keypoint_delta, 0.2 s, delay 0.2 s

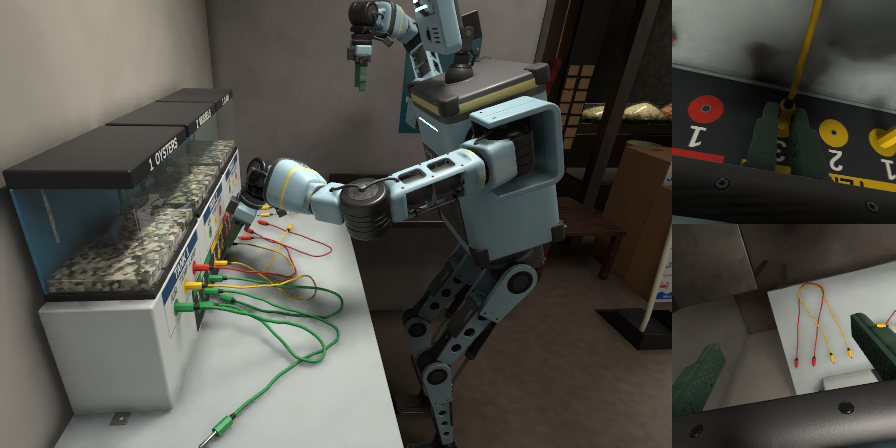R 82 144 1387, 0 100 0, 7 0 -100, 110. L -264 490 930, -49 87 -5, 8 -1 -100, 11. Base. Camera 545, 1 42 91, 100 -3 0

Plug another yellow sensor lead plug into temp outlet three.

R500500500 L500500500501500485498500515 B500500500
